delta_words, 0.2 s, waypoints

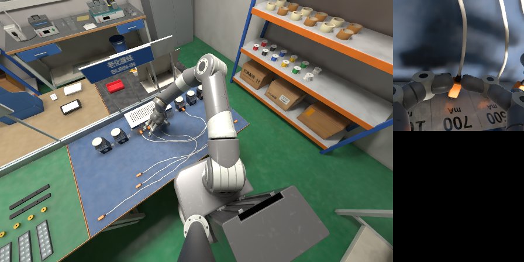R -304 864 549, -33 94 -4, -64 -25 -72, 9, tips 0 -19 158, 30 94 177, 0 13 160, -30 94 177. Base. Camera 1698, 0 86 50, 100 0 0

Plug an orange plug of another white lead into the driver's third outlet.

R left 5 away 7 tipaway 0 close 9t500507496i500500500m500490495r500499500 B500500500
